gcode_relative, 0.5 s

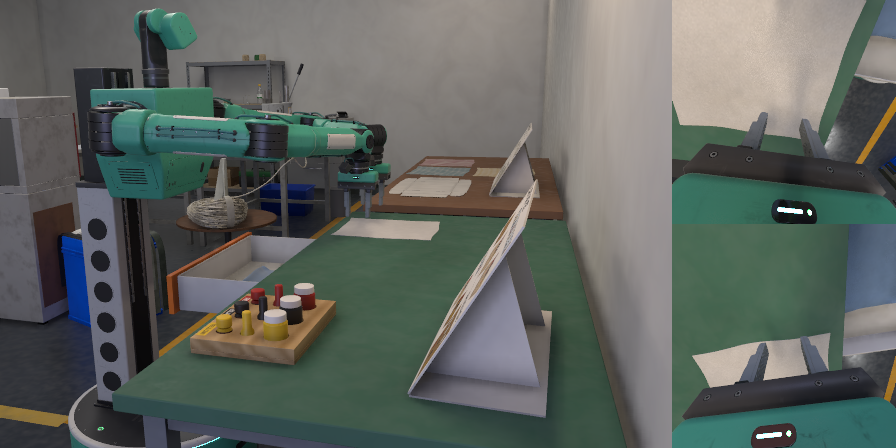R 607 139 879, -1 0 -100, -100 -1 1, 48. L 603 336 877, -1 0 -100, -100 1 1, 48. Base. Camera 1061 -1606 1250, -28 93 -22, 96 28 -2

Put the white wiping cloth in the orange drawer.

T1 G91 G1 X50.8 Y38.3 Z-1.4
T2 G91 G1 X51.1 Y37.2 Z-1.0
